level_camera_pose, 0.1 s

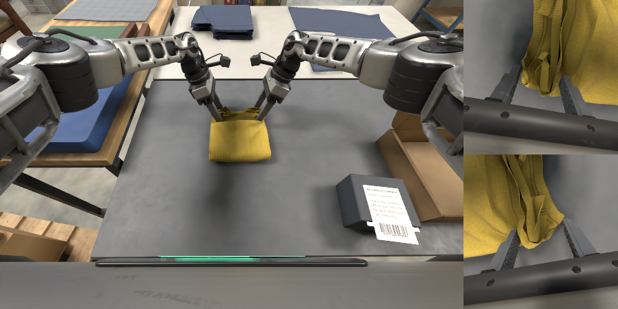R 92 441 448, -38 91 -16, 0 17 98, 64. L -44 442 443, 38 91 -16, 0 -17 -99, 58. Base. Head 0 58. Camera 464, 0 85 53, 100 0 0
R523610362462591484500517598064 L489611361538591484500483401058 B500500500 E500500

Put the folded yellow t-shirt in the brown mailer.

R523611361462591484500517598060 L489611360538591484500483401054 E500499
